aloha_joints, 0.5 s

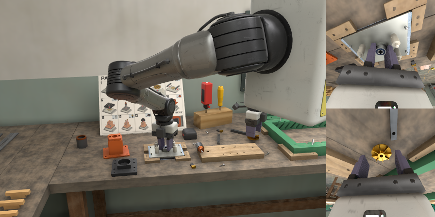R joints 73 56 -117 107 65 -54 42, 405 -317 43, 0 1 -100, 33 -94 -1, 66. L joints 72 16 -111 74 81 -61 4, 535 73 34, -3 -1 -100, -85 -52 3, 25. Torso joints 487. Base. Camera -354 673 564, 79 -53 -32, -56 -83 -2
[1.262, 0.284, -1.946, 1.285, 1.420, -1.059, 0.066, 0.26, 1.278, 0.985, -2.049, 1.871, 1.137, -0.951, 0.726, 0.70, 0.487, 0.000, 0.000, 0.000]

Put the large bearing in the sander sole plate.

[1.250, 0.280, -1.988, 1.297, 1.381, -1.020, 0.112, 0.00, 1.280, 0.991, -2.049, 1.882, 1.135, -0.955, 0.730, 0.70, 0.484, 0.000, 0.000, 0.000]
